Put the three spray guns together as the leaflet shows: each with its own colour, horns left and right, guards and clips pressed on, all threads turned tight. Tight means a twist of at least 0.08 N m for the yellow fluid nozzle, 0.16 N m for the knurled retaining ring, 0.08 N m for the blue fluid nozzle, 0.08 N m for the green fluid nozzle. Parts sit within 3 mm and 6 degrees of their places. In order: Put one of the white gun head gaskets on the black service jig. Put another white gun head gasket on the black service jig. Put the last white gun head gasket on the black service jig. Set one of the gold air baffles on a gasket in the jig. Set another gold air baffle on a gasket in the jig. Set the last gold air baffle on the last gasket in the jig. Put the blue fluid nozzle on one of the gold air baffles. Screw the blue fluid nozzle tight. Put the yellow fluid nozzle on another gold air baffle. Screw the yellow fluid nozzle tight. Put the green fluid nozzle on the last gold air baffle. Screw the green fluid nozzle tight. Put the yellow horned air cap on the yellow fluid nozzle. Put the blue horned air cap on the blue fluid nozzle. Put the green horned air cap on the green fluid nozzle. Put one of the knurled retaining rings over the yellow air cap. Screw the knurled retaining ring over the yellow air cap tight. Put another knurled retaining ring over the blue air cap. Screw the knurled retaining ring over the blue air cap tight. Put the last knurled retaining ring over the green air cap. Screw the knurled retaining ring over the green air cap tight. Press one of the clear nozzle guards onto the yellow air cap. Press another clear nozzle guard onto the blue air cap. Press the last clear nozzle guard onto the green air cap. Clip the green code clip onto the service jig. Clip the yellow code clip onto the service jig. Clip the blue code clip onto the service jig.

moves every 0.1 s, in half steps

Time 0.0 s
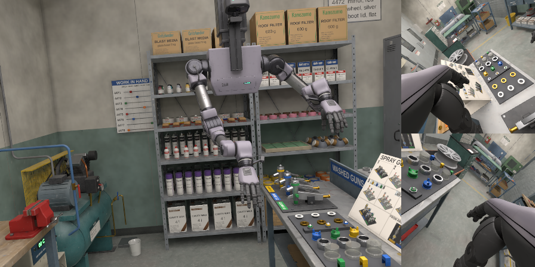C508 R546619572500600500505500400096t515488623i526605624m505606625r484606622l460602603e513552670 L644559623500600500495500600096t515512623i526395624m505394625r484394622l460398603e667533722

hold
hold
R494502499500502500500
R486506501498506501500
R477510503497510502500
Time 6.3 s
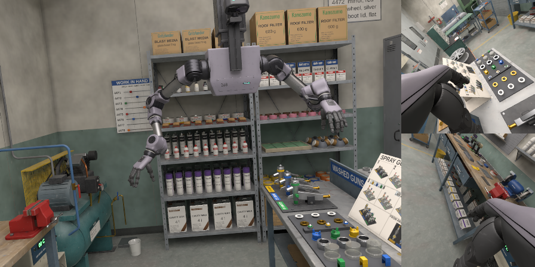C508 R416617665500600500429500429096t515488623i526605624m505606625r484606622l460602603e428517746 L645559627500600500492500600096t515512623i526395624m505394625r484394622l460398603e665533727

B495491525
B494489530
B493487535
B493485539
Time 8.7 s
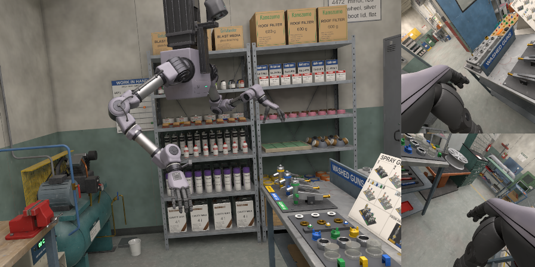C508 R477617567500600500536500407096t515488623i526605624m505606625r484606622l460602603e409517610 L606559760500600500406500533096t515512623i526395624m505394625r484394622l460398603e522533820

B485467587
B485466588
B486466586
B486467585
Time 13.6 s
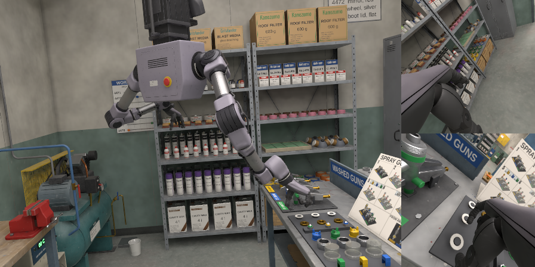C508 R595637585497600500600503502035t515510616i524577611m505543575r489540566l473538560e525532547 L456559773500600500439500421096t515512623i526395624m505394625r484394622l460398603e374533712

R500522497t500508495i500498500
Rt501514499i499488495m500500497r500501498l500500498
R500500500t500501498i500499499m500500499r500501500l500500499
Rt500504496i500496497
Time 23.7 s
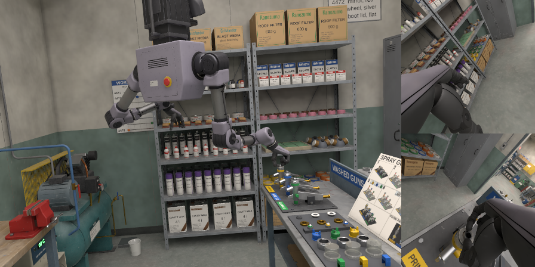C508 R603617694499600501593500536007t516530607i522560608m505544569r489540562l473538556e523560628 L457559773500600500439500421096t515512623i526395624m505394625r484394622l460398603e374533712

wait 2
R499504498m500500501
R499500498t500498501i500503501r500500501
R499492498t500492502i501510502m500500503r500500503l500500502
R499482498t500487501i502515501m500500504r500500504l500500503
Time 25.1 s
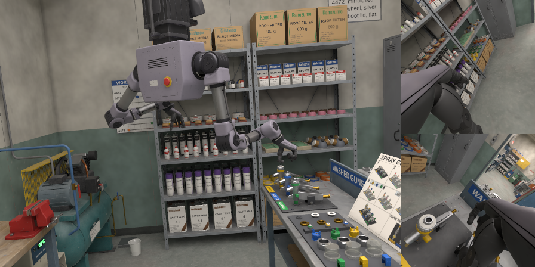C508 R609607672499600501596501527028t516516609i524576610m505543574r489540566l473538560e526561611 L457559773500600500439500421096t515512623i526395624m505394625r484394622l460398603e374533713

R530504395500512500500
R530508395500514500500
R528512394500516500500
R528516394500516500500
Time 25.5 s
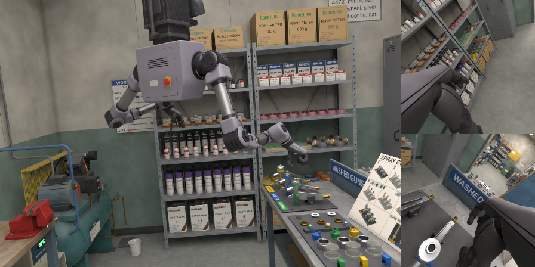C508 R615609648499600501599501516028t516516609i524576610m505543574r489540566l473538560e533557588 L457559773500600500439500421096t515512623i526395624m505394625r484394622l460398603e374533713

R526520398500516500500
R526524401500516500500
R526532398499516498500
R526534401499516498500
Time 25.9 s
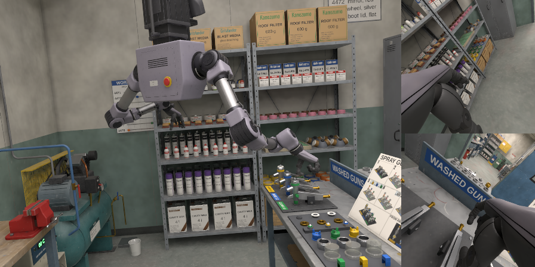C508 R621615626500600501600500505028t516516609i524576610m505543574r489540566l473538560e539547570 L457559773500600500439500421096t515512623i526395624m505394625r484394622l460398603e374533713

R526538401500516500500
R526542401500516500500
R523546400500516500500
R521548407500514500500
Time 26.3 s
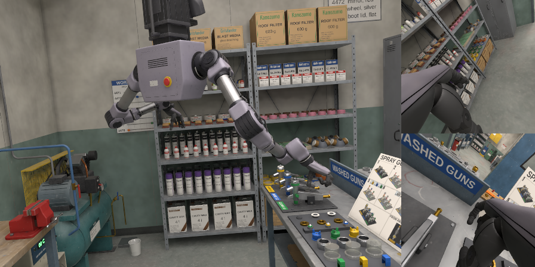C508 R627624605499600502600501493028t516516609i524576610m505543574r489540566l473538560e543540561 L457559773500600500439500421096t515512623i526395624m505394625r484394622l460398603e374533713

R519548414499512498500
R518550420499510498500
R512546435500508500500
R509542450500506500500
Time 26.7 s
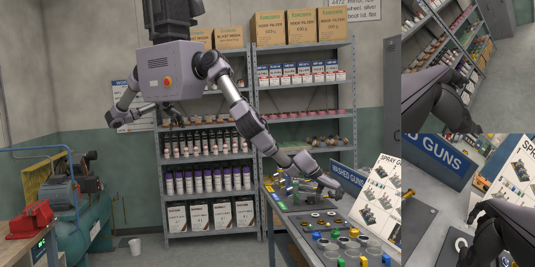C508 R630635588499600502599501486028t516516609i524576610m505543574r489540566l473538560e545540562 L457559773500600500439500421096t515512623i526395624m505394625r484394622l460398603e374533712

R506536472499504498500
R502528493
R500516500
hold
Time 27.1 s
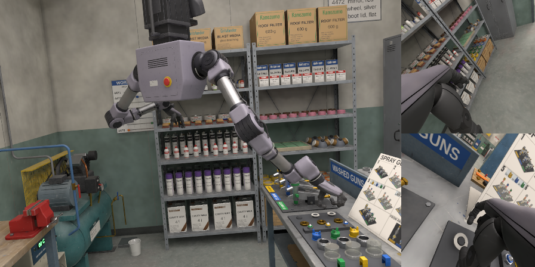C508 R631640586500600501599500485028t516516609i524576610m505543574r489540566l473538560e544544566 L456559773500600500439500421096t515512623i526395624m505394625r484394622l460398603e374533712

hold
hold
R499512498498500504500
R498522497498500507500
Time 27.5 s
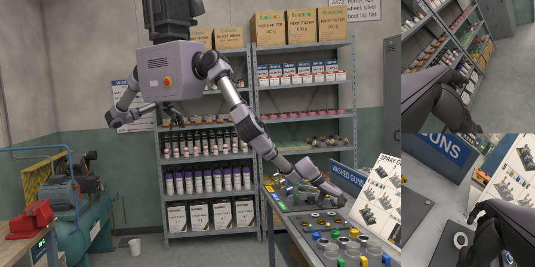C508 R631641586498600500599502485028t516516609i524576610m505543574r489540566l473538560e545544567 L456559773500600500439500421096t515512623i526395624m505394625r484394622l460398603e374533712

R497524500
R497522500
R497518500
R500512500
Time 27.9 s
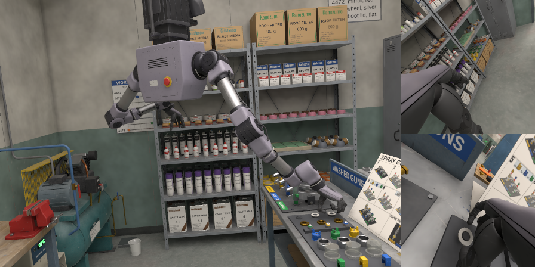C508 R630646586497600500599503485028t516516609i524576610m505543574r489540566l473538560e545547572 L456559773500600500439500421096t515512623i526395624m505394625r484394622l460398603e374533712

R500506500
hold
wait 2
Rt500506500i500496500
Rt500507500i500495500
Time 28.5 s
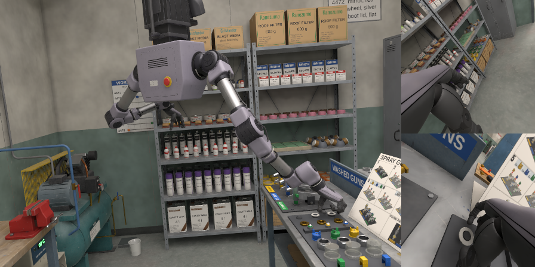C508 R630646586497600500599503485027t516517609i523575610m505543574r489540566l473538560e545547573 L456559773500600500439500421096t515512623i526395624m505394625r484394622l460398603e374533712

Ri500495500
Ri500495500
Ri500495500
Rt500501500i500495500
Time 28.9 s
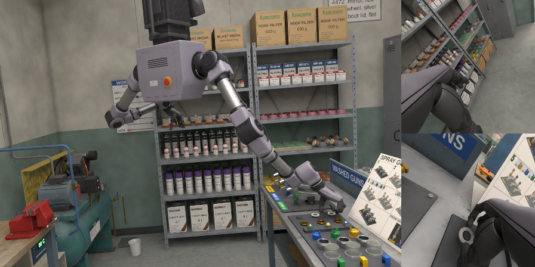C508 R630646586497600500599503485017t516523609i523568610m505543574r489540566l473538560e545547573 L456559773500600500439500421096t515512623i526395624m505394625r484394622l460398603e374533712

Rt500502500i500495500
R500502500t500500499i500499499
Rt500502498i500497498m500500498r500500498l500500498
Rt500503498m500500497r500500497
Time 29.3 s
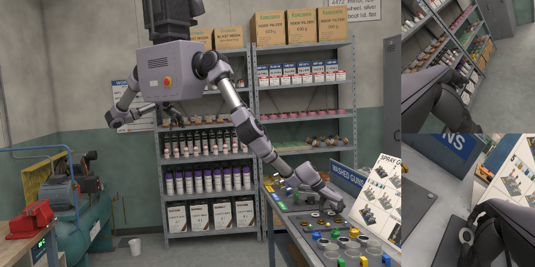C508 R630646586497600500599503485017t516523608i523566609m505543574r489540566l473538559e545547573 L457559773500600500439500421096t515512623i526395624m505394625r484394622l460398603e374533712

R500498500t500505499i499496499m500500497l500500497
R500492500m500500497r500500497
R500486500t501504499i500495499m500500497r500500497l500500498
R500478497m500500497l500500498
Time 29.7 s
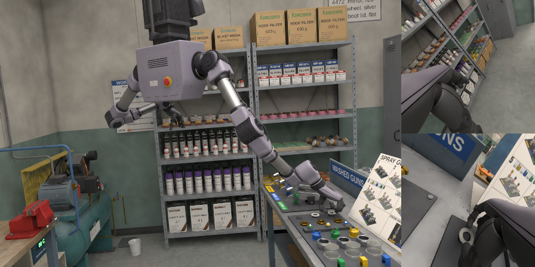C508 R630645586497600500599503485016t515524608i523566610m505544570r489540562l473538556e545546571 L456559773500600500439500421096t515512623i526395624m505394625r484394622l460398603e374533712

R499466511t501503499m500500497r500500497l500500498
R493452533i500496498r500501498l500501498
R486444557
R482438575
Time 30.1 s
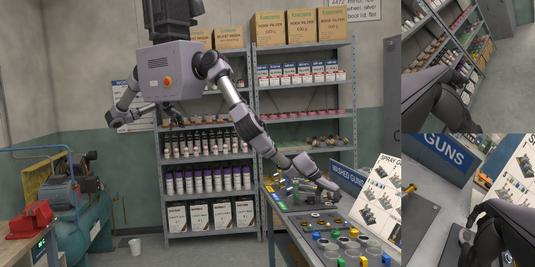C508 R628635592497600500599503484016t515524609i523566610m505544567r488541559l473539554e544542564 L456559773500600500439500421096t515512623i526395624m505394625r484394622l460398603e374533712

R480438587t501504499i499495498m500501499
R480440592m500501498r500501499l500501499
R480442592t501505498i499494497m500501498r500501498l500501498
R478442591t501506498i499493497m500500497
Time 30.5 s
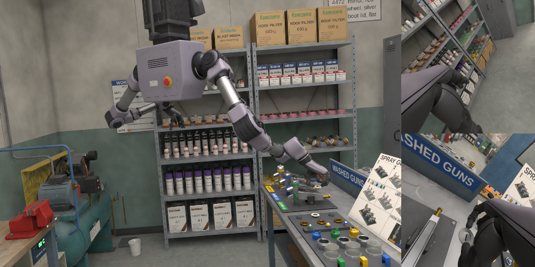C508 R624621612497600500599503484017t515524609i523566610m505545565r488542558l472540553e542544565 L456559773500600500439500421096t515512623i526395624m505394625r484394622l460398603e374533712

R471448596t501507498i499492497m500500498r500501498
R465460598l500500499
R459470601t502507497
R454478597t502506497i499494497
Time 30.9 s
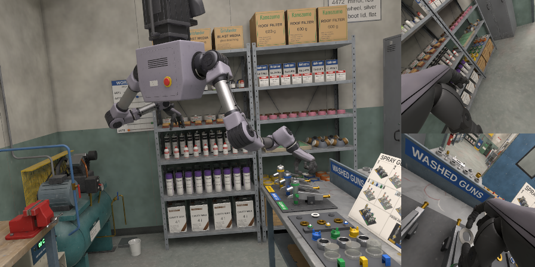C508 R616612633497600500599503484016t515524609i523566610m505545563r488543556l472540551e535553579 L456559773500600500439500421096t515512623i526395624m505394625r484394622l460398603e374534712

R453482595t502504498i500496498
R453484598t502503499m500500501r500499501l500500501
R456492590m500500502r500499502l500500502
R464504571l500499502
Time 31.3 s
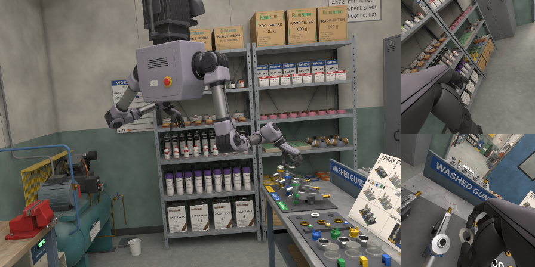C508 R606608654497600500599503484017t516524609i523566610m505545564r488542557l472540552e524561600 L456559773500600500439500421096t515512623i526395624m505394625r484394622l460398603e374534712

R478516543t500503499m500499502r500499502
R492524519
R500522503
R500512497
